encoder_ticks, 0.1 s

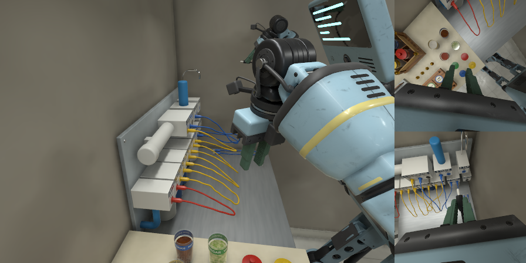R joints 151 76 -69 96 85 -111 12, 421 -524 594, 62 -12 -77, -1 -99 15, 13. L joints 127 56 -65 105 109 -108 1, 450 273 458, 14 -21 -97, -82 -57 0, 26. Torso joints 432. Base. Camera 496 688 693, 15 -91 -38, -99 -15 -3
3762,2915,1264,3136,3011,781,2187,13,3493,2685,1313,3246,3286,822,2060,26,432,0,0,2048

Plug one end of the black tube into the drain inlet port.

3762,2915,1264,3135,3011,781,2187,0,3493,2685,1313,3247,3286,822,2060,26,432,0,0,2048
